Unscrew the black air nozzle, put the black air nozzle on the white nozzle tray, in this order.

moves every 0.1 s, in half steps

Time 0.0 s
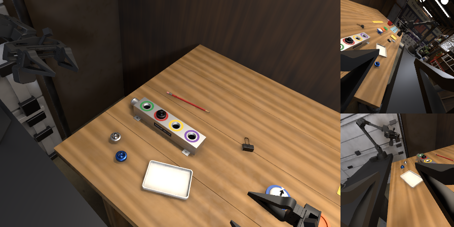C548 R544602291422508562562500578066 L448594363584517448456465418066

R502490502504500499500 L502492502500500498500
L506494503508500497500
L510496503519500496500
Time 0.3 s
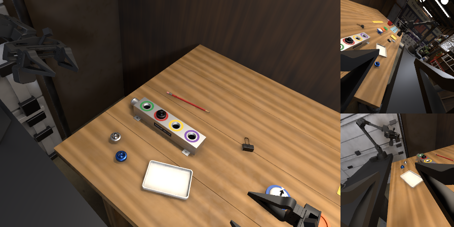C548 R544602291422508562562500578066 L448594363584517448456465418066

L521500507543500496500
L535502509569504495500
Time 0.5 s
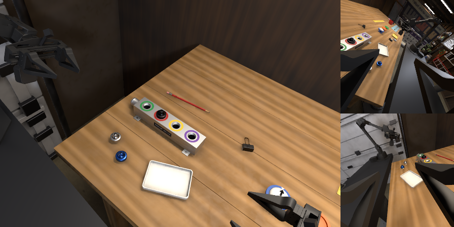C548 R544602291422508562562500578066 L449596363584521449456471415066

L549506513601512497500
L562512516627522501500
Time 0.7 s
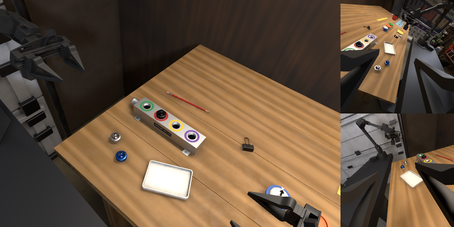C548 R544602291422508562562500578066 L452597364582532453454491412066

L568514521641534503500
L572512524645546505500
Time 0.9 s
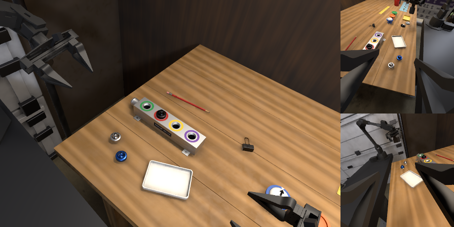C548 R544602291422508562562500578066 L457600365577550462446521418066

L571510526640560507500
L571514526632570511500
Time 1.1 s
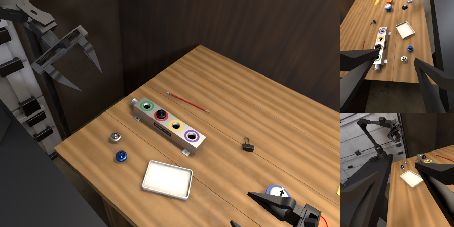C548 R544602291422508562562500578066 L462602366571566473434546441066

L571516526623582512500
L573516526613590515500
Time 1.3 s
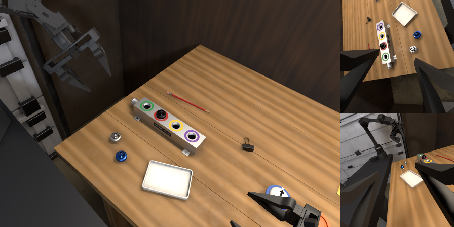C548 R544602291422508562562500578066 L467605368562577483422558475066

L575516526603598516500
L575516524594602519500
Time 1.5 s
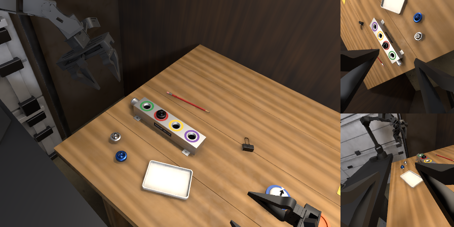C548 R544602291422508562562500578066 L472607369554583491418555514066

L574518520584606519500
L573518516576608520500
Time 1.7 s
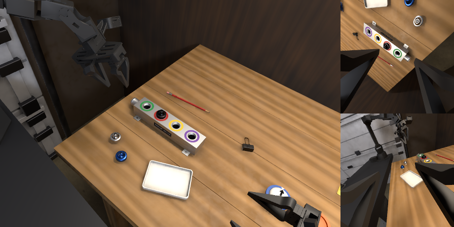C548 R544602291422508562562500578066 L478609371547588497424542550066

L571520515568612519500
L571520515560614520500
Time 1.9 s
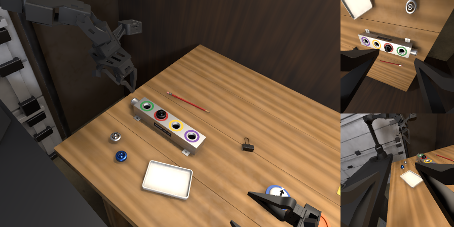C548 R544602291422508562562500578066 L483612372541591501443525578066

L571522515554618521500
L569522515547618522500
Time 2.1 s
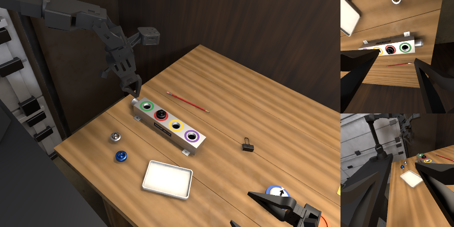C548 R544602291422508562562500578066 L488615374535594503471508596066

L567524513541620524500
L565524511535620523500
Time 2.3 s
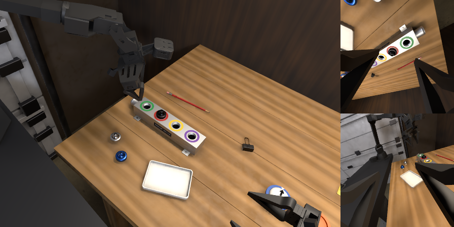C548 R544602291422508562562500578066 L493618375529596504506494600066

L565528511531622524500
L563532510525624525500
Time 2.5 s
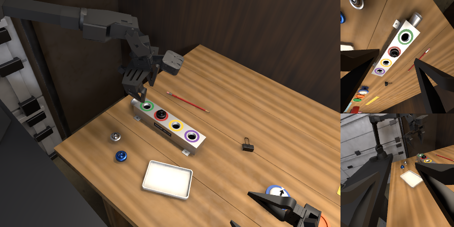C548 R544602291422508562562500578066 L497622376522597503541488590066

L556534507519616525500
L546532506513604522500
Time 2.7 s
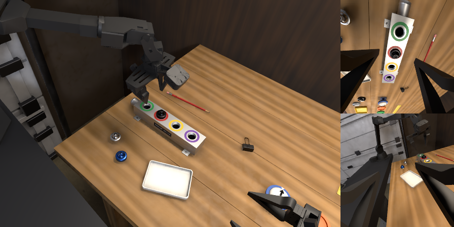C548 R544602291422508562562500578066 L502626377515599503571488569066

L536522505508580517500
L528512502504558513500
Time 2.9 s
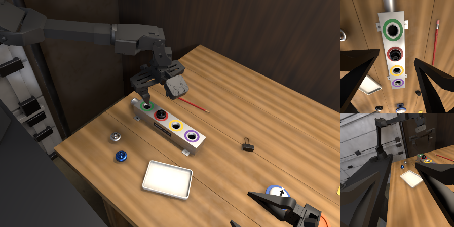C548 R544602291422508562562500578066 L504629377509600502588491548066

L520500501501534506500
hold
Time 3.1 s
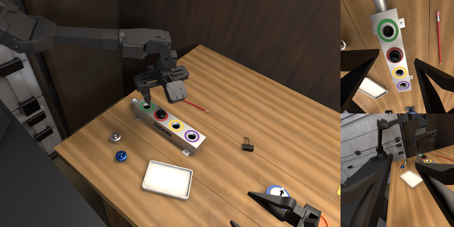C548 R544602291422508562562500578066 L506631378505600501593495537066

L510486499
L508484499501502496500
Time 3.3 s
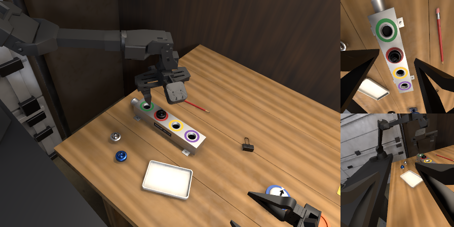C548 R544602291422508562562500578066 L506631378504600501594496534066

L506484499501502496496
L507490495501524496500
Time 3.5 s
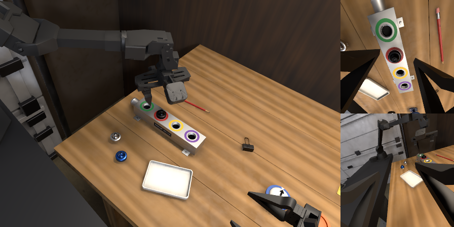C548 R544602291422508562562500578066 L506632378504600501594496534062

L508500489498558498494
L509512479498592500500
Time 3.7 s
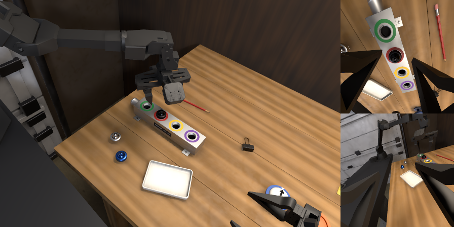C548 R544602291422508562562500578066 L506632377504600500597496523056

L508524473496612501493
L510526473498596500500
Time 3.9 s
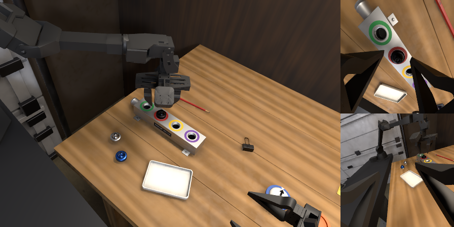C548 R544602291422508562562500578066 L506635376503600498600497492049

L509526479499558496500
L510520489
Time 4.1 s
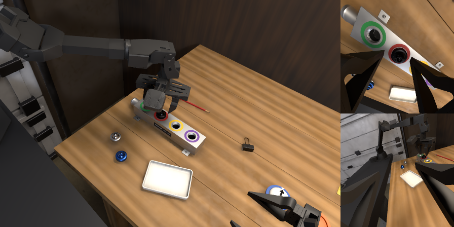C548 R544602291422508562562500578066 L506638374502600497595498469049

L507518495499506494500
L504510499
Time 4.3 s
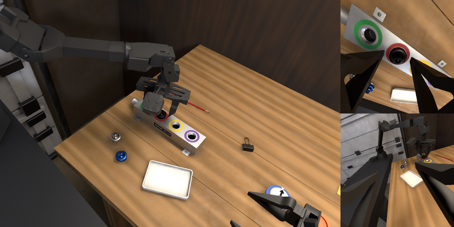C548 R544602291422508562562500578066 L507640373503600497594496467049

L504502501
hold
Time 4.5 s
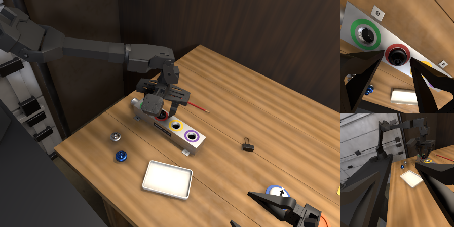C548 R544602291422508562562500578066 L507641373503600497594496467049

hold
L504492503501500496475
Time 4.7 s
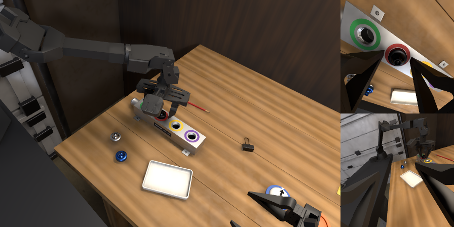C548 R544602291422508562562500578066 L507641373503600496594496467049

L504488503
L506482503501496496500
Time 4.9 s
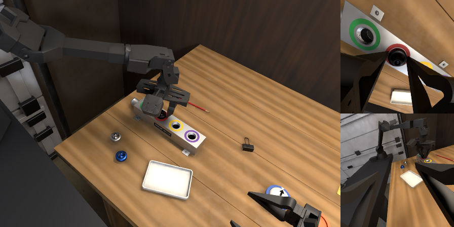C548 R544602291422508562562500578066 L507641373503600497594496467031

L506480503501480496500
L506480503498458498500
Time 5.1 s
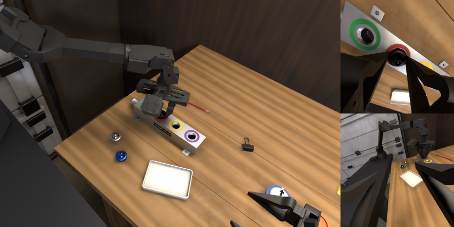C548 R544602291422508562562500578066 L507641373503600497594496467031

L506480503498422498500
L506480503496392499490
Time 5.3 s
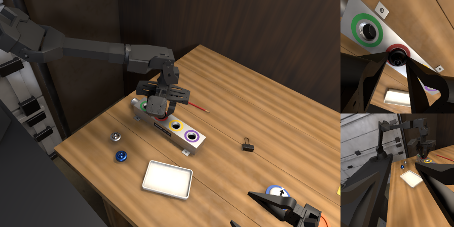C548 R544602291422508562562500578066 L507641373503600497599496485031

L506480503496368499500
L503480504494356501500
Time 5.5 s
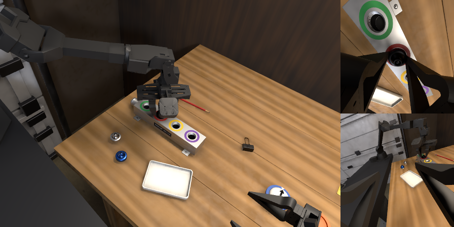C548 R544602291422508562562500578066 L507641373504600497598497521031

L503478504494352501500
L502478502494350503500
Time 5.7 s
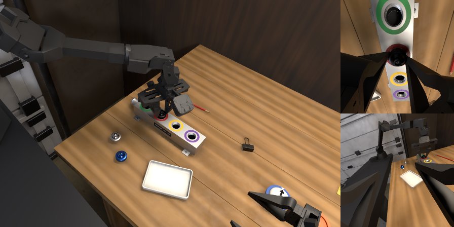C548 R544602291422508562562500578066 L507641373504600497580499560031

L500478502494348503500
L500478502494348503500
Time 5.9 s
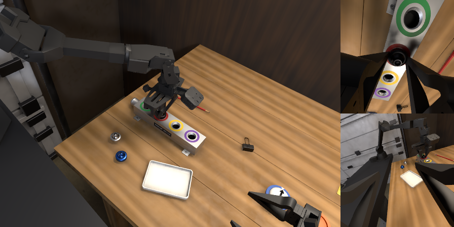C548 R544602291422508562562500578066 L508641373505600497546501589031

L498478502494348503500
L498478500494348503500
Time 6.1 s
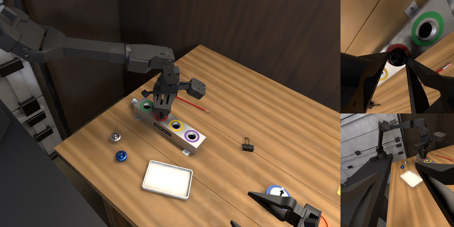C548 R544602291422508562562500578066 L508641374505600497503503600031

L498478498492350503500
L499478496492350503500
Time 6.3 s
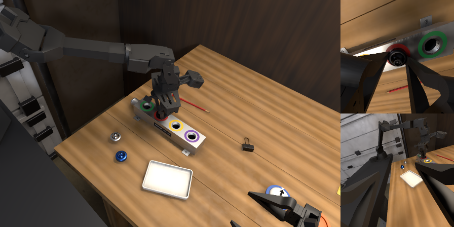C548 R544602291422508562562500578066 L508641374505600498460504591031

L499478496492350503500
L499478494492350503500
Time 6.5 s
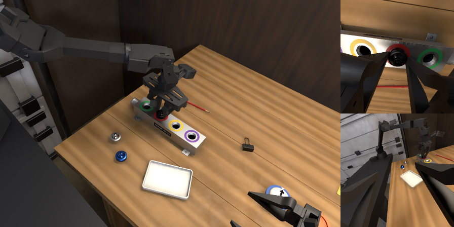C548 R544602291422508562562500578066 L508641374504600498424505565031

L499478494492350503500
L501476492492350503500
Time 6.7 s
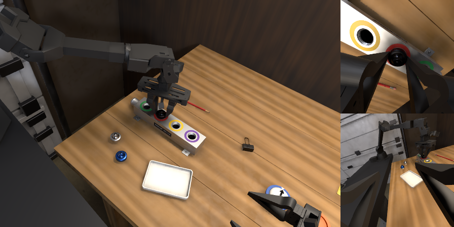C548 R544602291422508562562500578066 L507641375504600497404505526031

L501476492492350503500
L503476492494350503500
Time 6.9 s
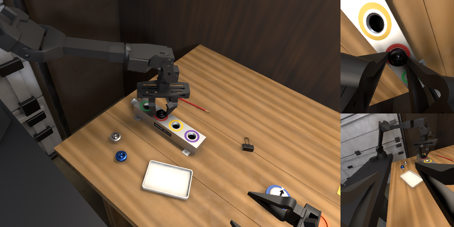C548 R544602291422508562562500578066 L507641374503600497402503482031

L503476492494350501500
L505476493494352501500
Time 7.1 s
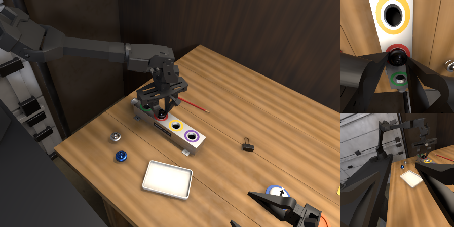C548 R544602291422508562562500578066 L507641374503600497419500441031

L505476493494362499500
L505476493496376499500
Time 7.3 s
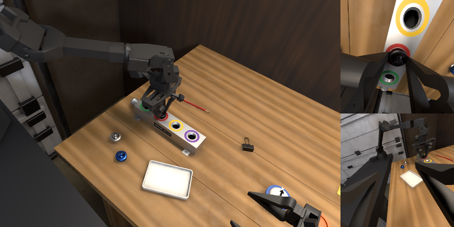C548 R544602291422508562562500578066 L507641374502600497451498413031

L507476495496406497500
L507474495498434498518
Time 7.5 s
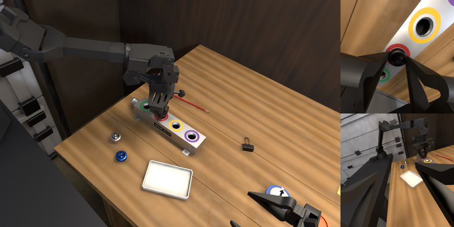C548 R544602291422508562562500578066 L506641374502600497481497402031

L506472497499464496500
L506468497501492496500
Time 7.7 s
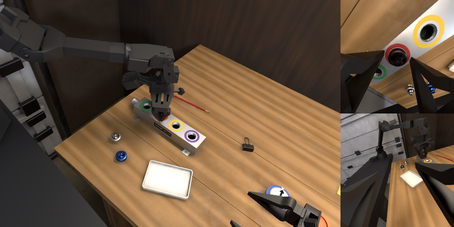C548 R544602291422508562562500578066 L506641374502600497495497400049

L508466497501542494500
L508464497503590492500
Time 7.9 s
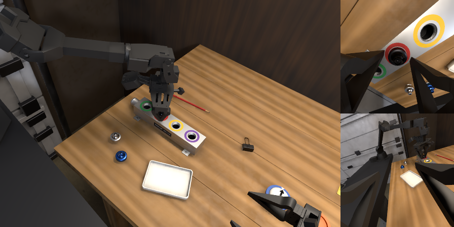C548 R544602291422508562562500578066 L506641374502600496491497400049

L510468497503626490500
L508472499506638489500
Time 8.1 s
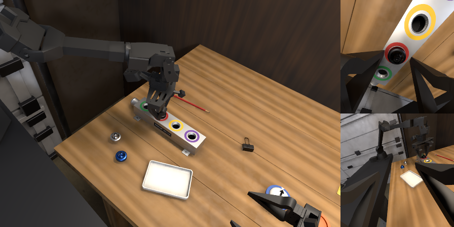C548 R544602291422508562562500578066 L506640374501600496457497410049

L510474499506642489500
L510476499506642489500
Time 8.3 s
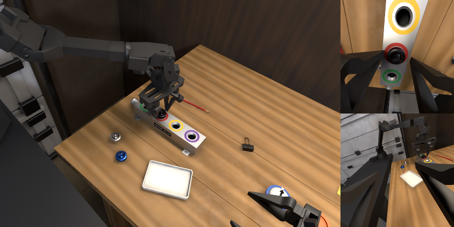C548 R544602291422508562562500578066 L506640374502600496424499435049

L508476499505642491500
L508474499505642491500
